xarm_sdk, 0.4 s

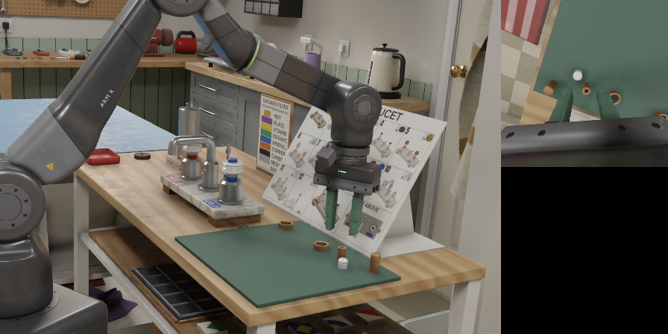R 490 -392 84, 0 1 -100, -5 100 1, 34. Base. Camera -631 -896 495, 82 52 -25, 55 -84 6
arm.set_servo_cartesian([490.5, -391.9, 84.4, 179.7, -0.2, -177.2])
arm.set_gripper_position(265)
base.move(0.0, 0.0, 0.0)

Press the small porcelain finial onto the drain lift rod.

arm.set_servo_cartesian([483.0, -405.9, 51.6, 179.9, -0.3, -177.4])
base.move(-0.1, -0.1, 0.0)
